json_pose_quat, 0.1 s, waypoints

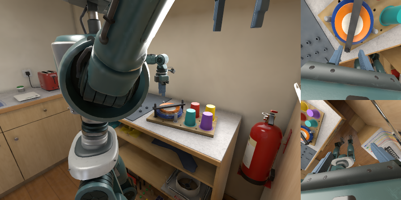R 360 -209 1374, 0 0 -100, 0 -100 0, 110. L 368 308 1029, 0 0 -100, 2 -100 0, 46. Base. Camera 53 -538 1341, 25 89 -37, 96 -28 -2
{"right": {"position": [0.360, -0.209, 1.374], "rotation": [0.000, -1.000, 0.000, 0.000], "gripper": 0.110}, "left": {"position": [0.368, 0.308, 1.029], "rotation": [0.001, -1.000, -0.008, -0.002], "gripper": 0.046}, "base": [0.000, 0.000, 0.000]}

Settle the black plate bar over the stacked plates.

{"left": {"position": [0.335, 0.300, 1.057], "rotation": [0.002, -1.000, -0.007, -0.002]}, "base": [0.000, 0.000, 0.001]}
